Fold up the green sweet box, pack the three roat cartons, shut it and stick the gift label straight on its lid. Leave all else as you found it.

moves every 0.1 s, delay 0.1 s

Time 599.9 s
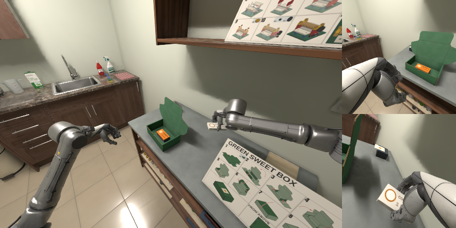C537 R568621391500600499499501600053t513516634i525584635m507584635r489584631e631563299 L423619358550586504508500400034t514475634i524425636m507425635r488423632e386628260

R488496503t499512498
Rt499512498
Rt499512499
Rt499512499
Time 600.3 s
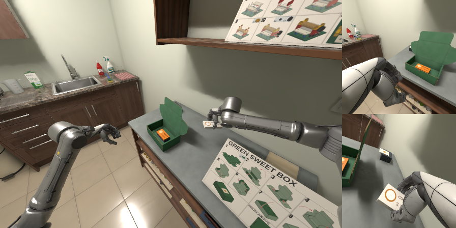C537 R567620392500600500497500600053t513515634i525584635m507584635r489584631e629563301 L423619358550586504508500400034t514475634i524425636m507425635r488423632e386628260

Rt499512499
Rt499512499
R501499499t499512499
Rt499512499
Rt499512499
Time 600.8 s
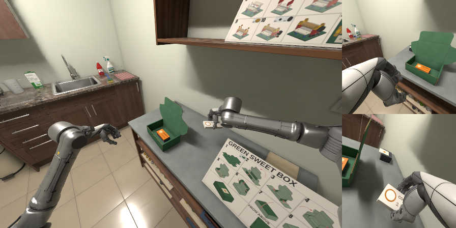C537 R567620392500600500497500600053t513515634i525584635m507584635r489584631e629563300 L423619358550586504508500400034t514475634i524425636m507425635r488423632e386628260

Rt499512499
Rt499512499
Rt499512498
Rt499512498 B501503497
Rt499512498 B502508493
R499499499t499512499 B504515488
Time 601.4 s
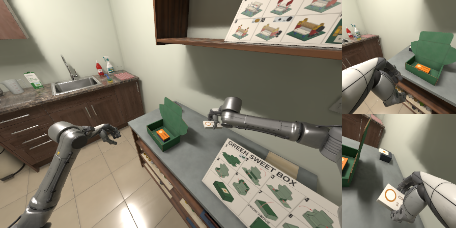C536 R567621392500600500497500600052t513516634i525584635m507584635r489584631e629563301 L423619358550587504508500400034t514475634i524425636m507425635r488423632e386628260

Rt499512499 B506522483
Rt499512499 B508528478
Rt499512499i500494500 B509534473
Rt499512499 B511539468
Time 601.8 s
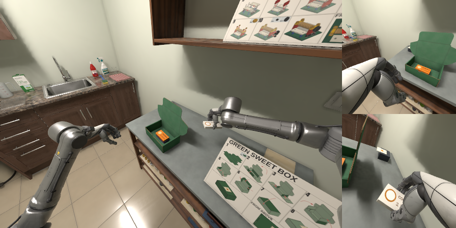C537 R567621392500600500497500600053t513516634i525584635m507584635r489584631e630563302 L423619358550586504508500400034t514475634i524425636m507425635r488423632e388628259

Rt499512499r500497499 B513544464
Rt499512498 B515549460
Rt499512498 B516554456
Rt499512498r500498500 B517558452
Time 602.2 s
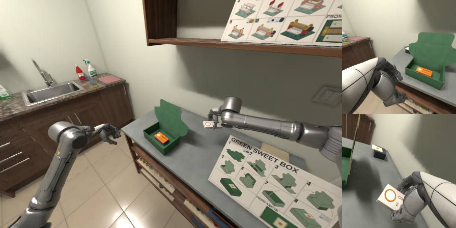C536 R567621392500600500497500600053t513515634i525584636m507584635r489584631e630563302 L423619358550587504508500400034t514475634i524425636m507425635r488423632e388628258

Rt499512498 B519562449
Rt499512499 B520565447
Rt498512499 B521568445
Rt498512499 B522569443
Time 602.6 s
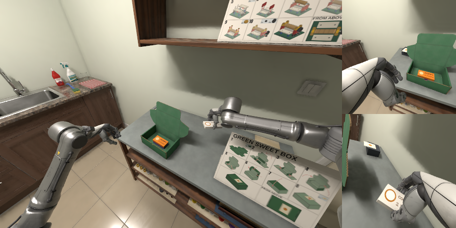C536 R567621392500600500497500600053t513515634i525584636m507584635r489584631e631563303 L423619358550586504508500400034t514475634i524425636m507425635r488423632e389628258

Rt498512498 B523572441
Rt498512498 B523573440
Rt498512498 B523574440
Rt498512499 B524574439
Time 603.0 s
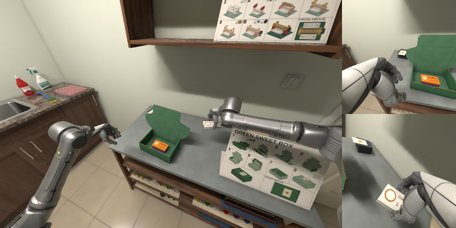C536 R567620392500600500497500600052t513515634i525584636m507584635r489584631e631563303 L423619358550586504508500400034t514475634i524425636m507425635r488423632e389628257

Rt498512499 B523573439
Rt498512499 B523572440
Rt498512499 B522571442
Rt498512498 B522569444
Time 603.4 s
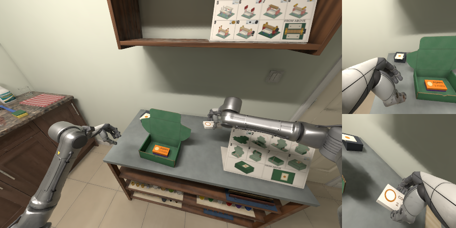C536 R567621392500600500497500600053t513515634i525584636m507584635r489584631e629563301 L423619358550586504508500400034t514475634i524425636m507425635r488423632e386628261

Rt498512498 B520566446
Rt498512498 B519563448
Rt498512499 B518560451
Rt498512499 B517556455
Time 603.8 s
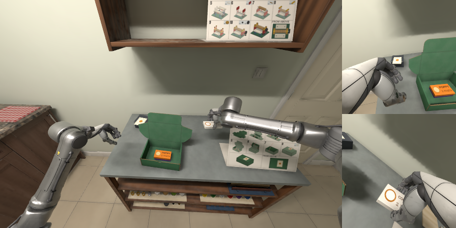C536 R567620392500600500497500600053t513515634i525584636m507584635r489584631e630563301 L424619358550586504508500400034t514475634i524425636m507425635r488423632e387628261

Rt498512499 B516551458
Rt498512498 B514546462
Rt498512498 B512541466
Rt498512498 B510536470
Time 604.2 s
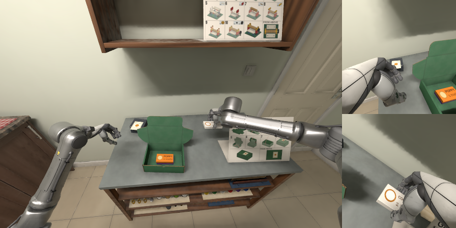C537 R567621392500600500497500600053t513515634i525584636m507584635r489584631e631563301 L424619358550586504508500400034t514475634i524425636m507425635r488423632e388628258

Rt498512499 B509530475
Rt498512499i499494499 B507524481
Rt498512499 B505518486
Rt498512499 B503511491
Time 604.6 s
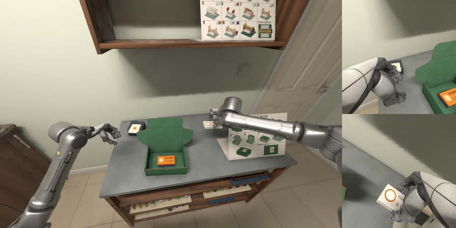C537 R567620391500600500497500600053t513515634i525584636m507584635r489584631e630563300 L424619358550586504508500400034t514475634i524425636m507425635r488423632e387628260

Rt498512499 B501505496
Rt498512498
Rt498512498
Rt498512498
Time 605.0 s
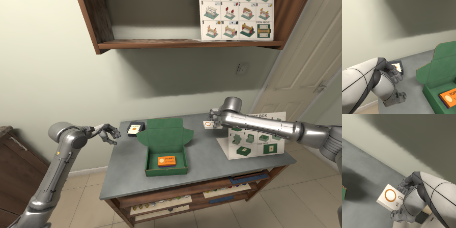C536 R567620392500600500497500600053t513515634i525584635m507584635r489584631e629563300 L423619358550586504508500400034t514475634i524425636m507425635r488423632e386628260

Rt498512499
Rt498512499
Rt498512499
Rt498512498
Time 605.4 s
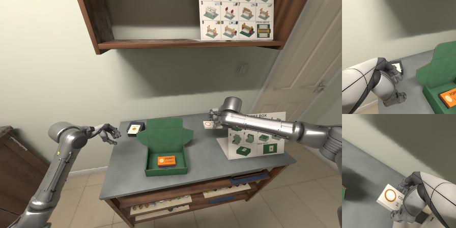C537 R567621392500600500497500600053t513515634i525584635m507584635r489584631e630563300 L423619358550586504508500400034t514475634i524425636m507425635r488423632e386628260

Rt498512498
Rt498512498
Rt498512499r501498499
R499501493t498512499 L501499500500500499500
R496505481t498512499 L503497502500500497500
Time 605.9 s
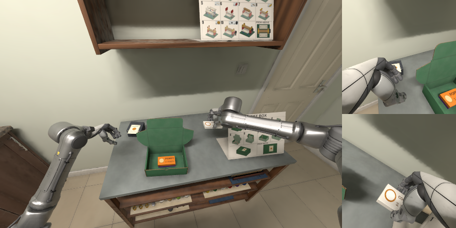C537 R567621390500600500497500600053t513515634i525584635m507584635r489584631e630563300 L424619358551586504508500400034t514475634i524425636m507425635r488423632e386628260

R494511466t498512498m500497500 L506495504500500495500
R492516454500499500500t498512498 L508494505499500492500
R487519450t498512499 L510494506499500491500
R478522453t498512499 L510494507499500491500
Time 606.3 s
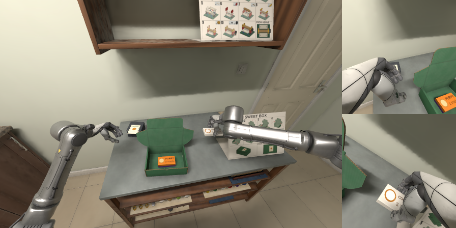C536 R562628372500600501497499600053t513515634i525584635m507584635r489584631e634568293 L428616361560580503508498400034t514475634i524425636m507425635r488423632e389629263

R468524459499499500500t498512499e493522502 L510494508499499491500
R460525466t498512498e485526510 L509495509499499491500
R454523474t498512498e476531517 L509495508499499491500
R449520481499499500500t498512498e468533522 L510494508499500491500
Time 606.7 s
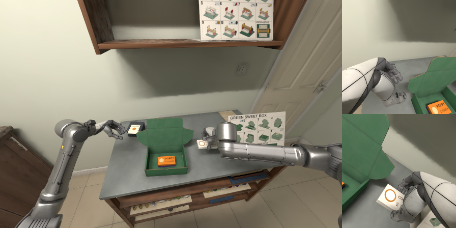C537 R545638360500600500496500600053t513515634i525584635m507584635r489584631e630578295 L432614365570572502508495401034t514475634i524425636m507425635r488423632e392630267

R445515487t498512498e461531526 L510493507500500491500
R443512491t498512499e456528528 L510494507500500491500
R443511493t498512499r499499500e453525527 L510495507499499491500
R443511494t498512499e451523525 L510494507499499490500
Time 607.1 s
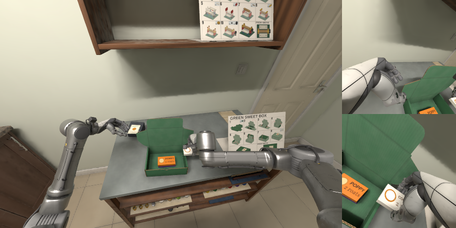C537 R522644356500600500495500600053t513515634i525584635m507584635r489584631e613591306 L437612368579562501508492401034t514475634i524425636m507425635r488423632e397631269

R443510495t498512498e449521522 L510494507499500490500
R444511494t498512498r500498500e448520518 L510494507499500491500
R445514495t498512498e448519514 L511494507499500491500
R449524495t498512498e451520508 L511494507499499491500
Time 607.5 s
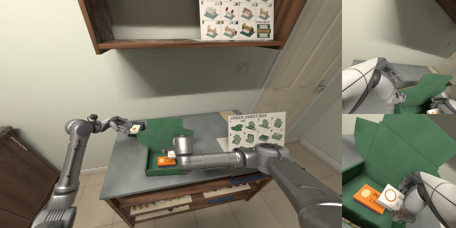C537 R499650355500600500495500600052t513515634i525584635m507584635r489584631e591599314 L441609372586551500507490401034t514475634i524425636m507425635r488423632e401631272

R461528496t498512499e461519502 L511494507500499491500
R480527498t498512499e479515497 L512494508500499491500
R495522499t498512499m500496499e493510495 L512494508499500491500
R501516499t498512498 L513493507499500491500
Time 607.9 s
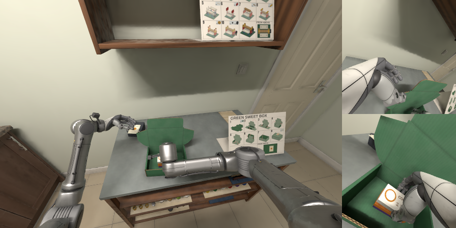C537 R491660354501600500495500600053t513515634i525584635m507584635r489584631e581605314 L446607375591540501506488401034t514475634i524425636m507425635r488423632e407633274

R502510499t498512498 L511495506499500492500
R501506499t498512498 L509496505499499493500
R501503499t498512499 L506496503500499495500
Rt498513499m500497500 L504497501
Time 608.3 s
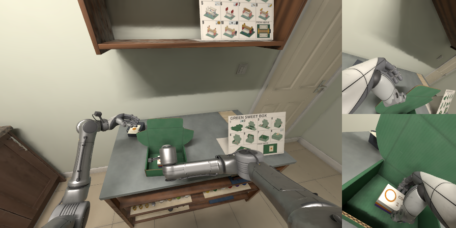C537 R491663354500600500495500600052t513515634i525583635m507584635r489584631e580607313 L449605378595531501505486401034t514475634i524425636m507425635r488423632e410633276

Rt498513499
Rt498513499
Rt498512498
Rt498512498
Rt498512498
Rt498512499
Rt498512499
Rt498512499
Rt498513498
Rt498513498
R501499499t498512499i500495500
Rt498512499
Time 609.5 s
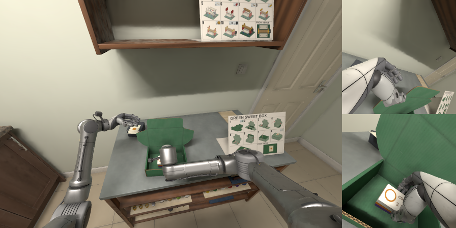C537 R491663354500600500495500600052t513515634i525584635m507584635r489584631e580607313 L449605378595531501505487401034t514475634i524425636m507425635r488423632e410633276

Rt498512499
Rt498512499i500494499 L502499499
R501499499t498512499
Rt498512499 L501499499
Rt498512498
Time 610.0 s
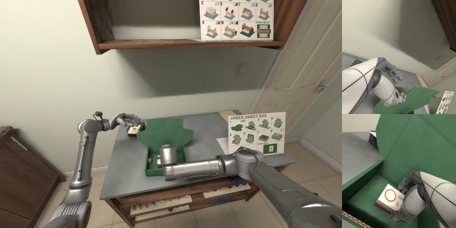C537 R491662354500600500495500600052t513515634i525584635m507584635r489584631e580607313 L449605378595531501505487401034t514475634i524425636m507425635r488423632e411633276

Rt498512498
Rt498512499
Rt499506500i500497500m500498500r500499500 L507499499501500500500t500498500i500504500m500503500r500504500
Rt500500501i500500501m500499500r500499500 L518498499504500500500t501496500m500504500
Rt500499500i500501500m500501500r500501500 L527498499504500500500i500505500m500504500r500506500
L530499500t500497500i500504500m500504500
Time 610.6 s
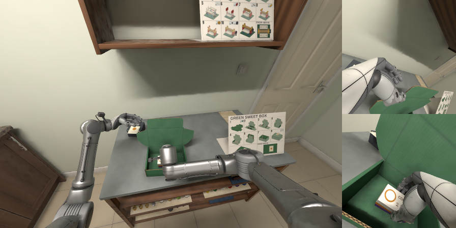C537 R491662354500600500495500600056t512513634i525585636m507585636r489585631e580607313 L457605378595531502505490401026t515471634i524430636m507429635r488429632e414635276

R501505499i500501500m500502500r500502500 L528499500t500497501i500505500m500504501r500506500
R500514498t500499500i500501500r500502500 L524499500m500504501
R500520498t499496500i500505500m500505500r500505500 L517499500t501496500i500506500m500505500r500506500
R500520498t499493500i500509500m500509500r500509500 Lt501494500i500506500m500506500r500506500
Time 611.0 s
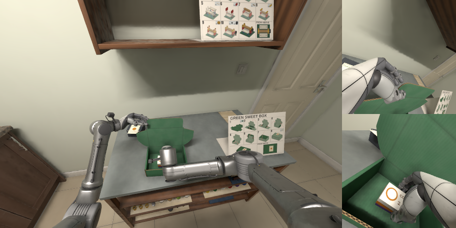C537 R491668354500600500495500600062t512511634i525589636m507589635r489589631e579609311 L465605378595531502505490401016t516467634i525436636m507434636r488435632e419636277

R500515499t499491500i499511500m500511500r500511500 L502499499t501494500i500506500m500506500r500506500
R500512499t498490499i499512499m500512499r500511500 Lt501495500i500506500m500506500r500506500
R501508499t498490500i500510500m500510500r500511500 Lt501495500i500506500m500506500r500506500
Rt499492500i500510500m500513501r500509500 Lt501495500m500506499
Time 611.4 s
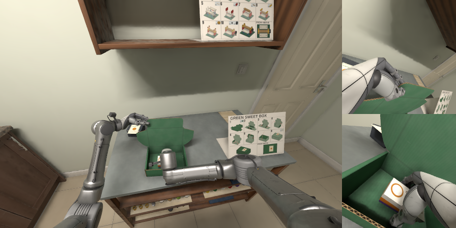C536 R491672354500600501495499600083t510501634i525601636m507598634r489602631e579611310 L465605379595530502505490401004t517461634i525442636m507441636r488442632e420636277

Rt499493500i500507500m500512501 L501500499504500500500t501495500i500503499
Ri500502499m500512500 L501500499511500501500t501492498i499506498r500503499
Rm500514500 L501500497516500501500t503476490i497514494m499506497r500505498e493505486
Rt500499499i500499500m500514500 L501500496518500501500t505463480i495522489m499511494r501506497e489505484
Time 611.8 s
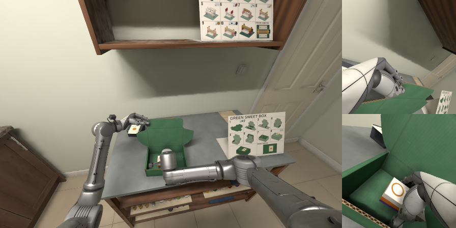C536 R491672355500600501495499600095t509494634i525607635m506605634r489607631e579611310 L465605378595531506505503400000t517458634i525443636m506444635r488446631e419637274

Rt500500499m500511501 L500501496518500501500t505461477i494526486m499512493r501506497e494506485
L500501497519500501500t505461478i494528486m499512494r500504498e500507487
L500501495519500501500t505461478r500502499
L500501493519500501500t505461478i493529485
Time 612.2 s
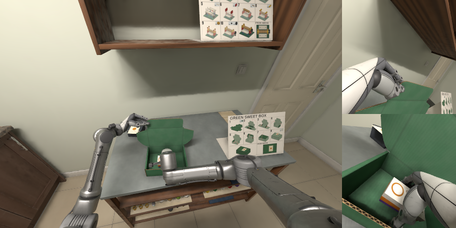C536 R491672355500600502495498600099t509494633i525607635m506612635r489607631e579612310 L465604377595529514505529404000t517457634i525443637m503447635r489449629e418640268

Rt500501500m500503501 L501501491518500501500t505461478i493530484
Rm500501501 L501502492515500501500t505461478r500499501
Rm500500501 L501501493513500501500t505461478r500498501
Rt500501501m500495501 L501502494512500501500t504461478m503509495r500501500
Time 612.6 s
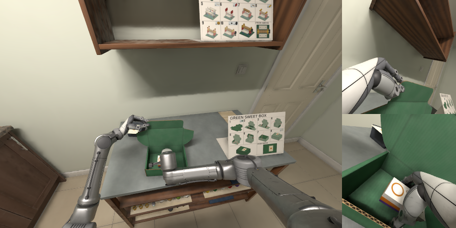C536 R491672355500600502495498600099t509494633i525607635m506612635r489607631e579612310 L465605374594526521505549413000t517457634i525442637m503448634r489450629e418642263

Rt500506502i500498501m500498501 L501502494513501501500t504461478
Rt500511502i500495501m500497501 L501502495516501502500t504461478m501508495
Rt500516502i500493501m500496501 L501503492519501502500t504461478m498507496r500501499
Rt501523502i499490501m500493501 L501504486521500502500t504461478r500501500
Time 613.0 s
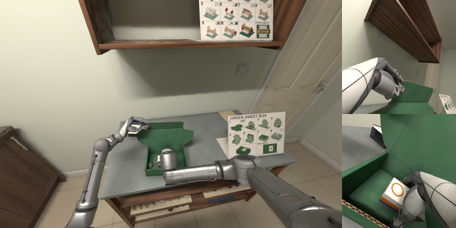C536 R491672355500600501495499600095t510497634i525603636m506612635r489607631e579611310 L466605372594523526504566425000t517457634i525442637m506447635r489451629e418643260

Rt501524501i499490501m500492501 L502505484521500501500t504461478e500503488
Rt500519501i500492501m500493501 L501505487521501501500t504461478i493531483m500508495e496501493
Rt499511500i500497500m500497500 L501506490521501502500t504461478r500501499e497499499
Rt499503500i500501500 L501508492521501502500t504461478r500502499e502500501
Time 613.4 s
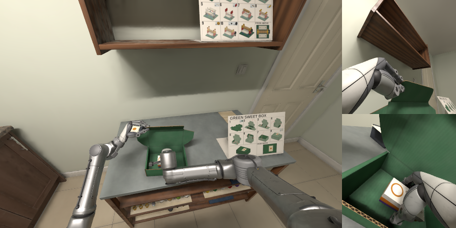C536 R491671355500600500495500600080t511507635i524598637m506607635r489607631e579611311 L466607367593516532504584446000t517457634i525442637m505447634r489452629e418644256

Rt499499500i500503500m500499500 L501510492520501502500t504462479i493532483m501508496e504500503
Rt498497499i500504499 L501512491520501502500t503462479r500501500e505500504
Rt498495499i500505499m500501500 L501514492520501502500t503462479r500502499e503499506
Rt498494499i501506499 L501517493520501502500t503462478m499508495e502498509
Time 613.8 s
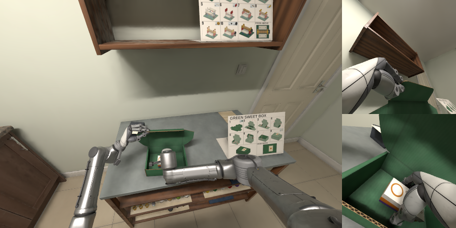C536 R491672355500600500495500600083t511505635i524602636m506606635r489607631e579611311 L466612363593508535502597475000t517457634i525443636m508446635r489450630e420644256

Rt499494500 L501518495520500501500t503462479r500504498e500497513
Rt499493500i500502500 L501519497520501501500t503462479i493529484m498509495r501506497e501496516
L500520500520501502500t503462479e505495521
Rt499493499i500501500 L501520502519501502500t503462479i493528485r501509495e508493525
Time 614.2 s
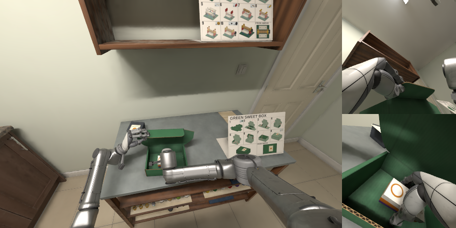C536 R491672355500600500495500600088t510501635i525605636m506606635r489607631e579611311 L466618362593498537500600504000t517457634i525445636m507444636r489444632e421643262

L501517503515501501500t503462479i493527486
Rt499496499i500501500 Lt503462479i493526486m499511494
Lt503462479m499512494r499513494
Lt503462479
